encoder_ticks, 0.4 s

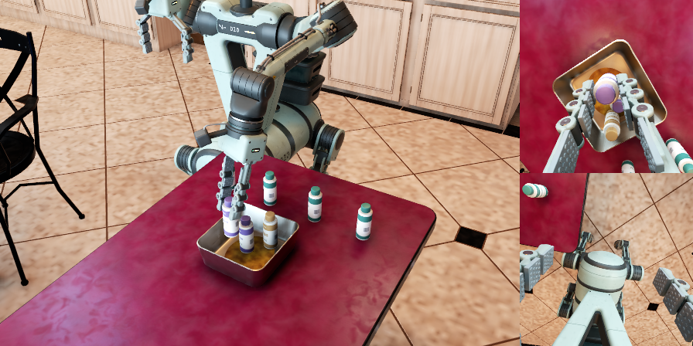R joints 132 10 -99 79 -49 98 -112, 479 45 1044, 0 0 -100, 0 -100 0, 116. L joints -58 143 41 50 132 -73 -20, 731 401 897, 25 -9 -97, -34 -94 0, 28. Torso joints 240. Camera 1372 899 1519, -69 -46 -56, -54 84 -2
3551,2167,924,2941,1487,3162,770,116,1390,3680,2515,2614,3552,1221,1825,28,240

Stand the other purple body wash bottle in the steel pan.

3552,2167,924,2942,1487,3162,770,116,1349,3658,2510,2664,3535,1294,1839,23,240
